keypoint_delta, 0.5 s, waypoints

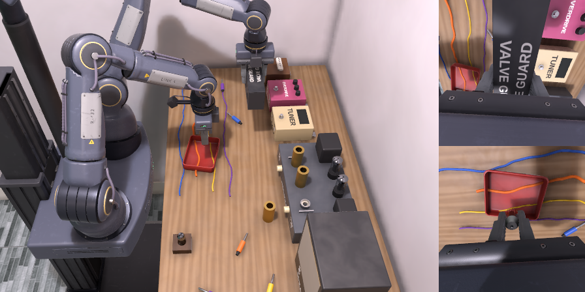R -55 953 883, 0 100 0, -4 0 100, 20. L 98 858 1047, 0 100 0, 100 0 4, 49. Base. Camera 1050, -1 75 66, 100 1 0

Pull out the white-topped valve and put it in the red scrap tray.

R495523505500500520501499481 L500500499491499501510499502 B500500500
